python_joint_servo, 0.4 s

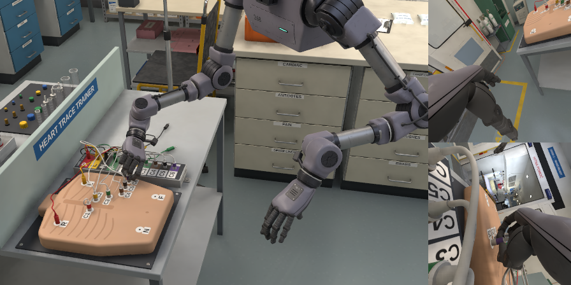R joints 9 2 78 67 -53 -116, 557 -119 69, 66 21 -72, 11 93 36, 0, tips 9 39 107, 22 56 110, 5 45 62, -12 43 55, -28 41 50. L joints -34 37 124 15 -50 26, 329 383 140, 0 0 -100, -100 0 0, 96, tips 15 12 123, 26 -105 124, 5 -106 125, -16 -106 122, -40 -102 103. Torso joints 616. Base. Camera 1006 1070 1044, -46 -69 -56, -83 56 -1
right.servo_j([0.158, 0.027, 1.364, 1.170, -0.921, -2.025])
right.gripper.move(0.000)
right.move_thumb(0.009, 0.039, 0.107)
right.move_index(0.022, 0.056, 0.110)
right.move_middle(0.005, 0.045, 0.062)
right.move_ring(-0.012, 0.043, 0.055)
right.move_little(-0.028, 0.041, 0.050)
left.servo_j([-0.601, 0.653, 2.167, 0.255, -0.874, 0.461])
left.gripper.move(0.096)
left.move_thumb(0.015, 0.012, 0.123)
left.move_index(0.026, -0.105, 0.124)
left.move_middle(0.005, -0.106, 0.125)
left.move_ring(-0.016, -0.106, 0.122)
left.move_little(-0.040, -0.102, 0.103)
torso.move(0.616)
base.move(0.000, 0.000, 0.000)

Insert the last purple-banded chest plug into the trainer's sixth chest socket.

right.servo_j([0.158, 0.027, 1.363, 1.169, -0.919, -2.030])
right.gripper.move(0.009)
right.move_thumb(0.015, 0.029, 0.109)
right.move_index(0.023, 0.064, 0.109)
right.move_middle(0.005, 0.044, 0.072)
right.move_ring(-0.012, 0.041, 0.063)
right.move_little(-0.027, 0.039, 0.057)
